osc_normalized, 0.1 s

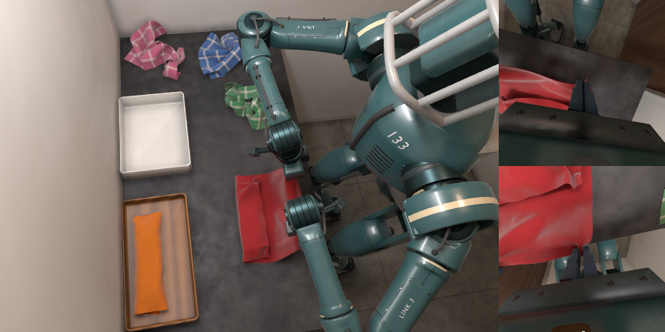R 270 -21 117, -26 -1 -96, 1 -100 1, 8. L 272 157 116, -24 0 -97, -1 100 0, 2. Camera 511 372 1063, -12 -40 -91, -99 15 6

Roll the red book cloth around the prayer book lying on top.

[0.069, 0.000, 0.041, 0.004, 0.015, 0.001, 0.88, 0.069, 0.000, 0.045, -0.006, 0.006, 0.000, 1.00]
